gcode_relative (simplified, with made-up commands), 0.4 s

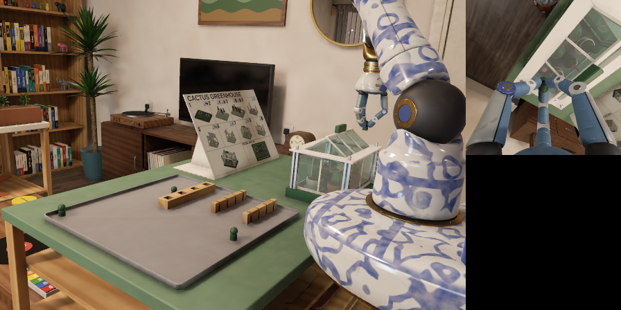R 303 -460 228, 0 1 -100, 99 15 0, 9, tips 0 -12 145, 10 6 145, -12 7 145. Base. Camera -59 727 410, 56 -79 -25, -80 -59 6

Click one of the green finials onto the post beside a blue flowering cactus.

G91 G1 X-19.6 Y-58.5 Z-28.4 A0.0 B0.1 C1.1 S24.0
